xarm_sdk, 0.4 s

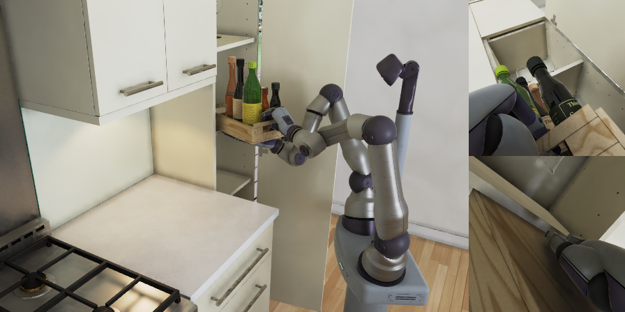R 491 -296 306, 38 -2 93, 93 -4 -38, 31, tips 61 114 82, 33 157 107, 5 167 114, -22 156 111. L 419 -194 328, 59 -70 -40, -27 30 -92, 0, tips 16 -41 136, 22 -49 136, 5 -47 133, -11 -47 131. Camera 475 1464 881, 4 -92 -39, -100 -5 1
right.set_servo_cartesian([491.5, -295.6, 305.9, -22.1, 0.1, -92.7])
right.set_gripper_position(252)
right.move_thumb(60.8, 114.2, 81.9)
right.move_index(33.3, 157.2, 106.6)
right.move_middle(5.5, 166.8, 114.1)
right.move_ring(-21.7, 155.8, 110.9)
left.set_servo_cartesian([418.7, -193.8, 328.4, -113.6, -0.7, -139.3])
left.set_gripper_position(0)
left.move_thumb(15.9, -40.7, 135.6)
left.move_index(22.2, -49.1, 136.0)
left.move_middle(5.5, -47.1, 133.2)
left.move_ring(-11.5, -47.3, 130.7)

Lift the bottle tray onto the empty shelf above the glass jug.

right.set_servo_cartesian([492.7, -296.6, 302.4, -21.4, 0.1, -93.2])
right.set_gripper_position(256)
right.move_thumb(61.1, 114.0, 81.9)
right.move_index(33.3, 158.5, 106.3)
right.move_middle(5.5, 166.6, 115.6)
right.move_ring(-21.5, 153.9, 113.1)
left.set_servo_cartesian([417.6, -192.6, 333.1, -114.1, -0.6, -139.3])
left.move_thumb(22.5, -76.1, 118.5)
left.move_index(20.2, -29.1, 125.0)
left.move_middle(5.5, -44.4, 131.2)
left.move_ring(-11.4, -47.7, 131.0)
